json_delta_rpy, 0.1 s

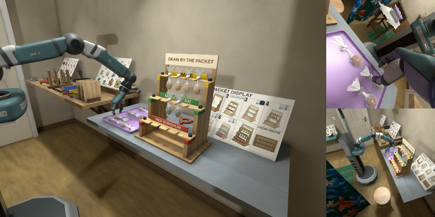R 582 55 82, -2 19 -98, -93 -36 -5, 20, tips 15 23 125, 16 71 125, 7 44 74. Base. Camera 260 -880 446, 56 76 -33, 81 -58 4

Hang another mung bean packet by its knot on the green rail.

{"arm": {"position": {"x": -0.9, "y": 1.5, "z": -0.8}, "rotation": {"roll": -0.4, "pitch": 0.4, "yaw": -0.1}}}
